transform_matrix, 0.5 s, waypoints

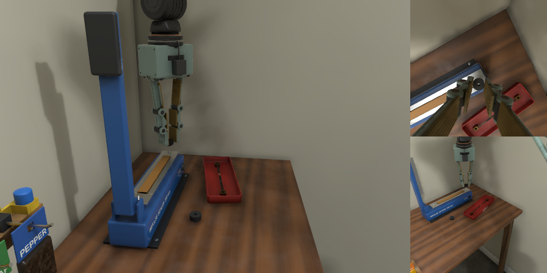R 905 -350 125, 0 0 -100, -59 -80 0, 25. Camera 692 451 400, 13 -94 -32, -99 -14 1
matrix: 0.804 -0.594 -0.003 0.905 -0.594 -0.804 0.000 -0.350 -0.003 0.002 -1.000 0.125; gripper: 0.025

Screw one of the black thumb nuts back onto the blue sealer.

matrix: 0.804 -0.595 -0.001 0.905 -0.595 -0.804 -0.001 -0.350 0.000 0.001 -1.000 0.117; gripper: 0.020
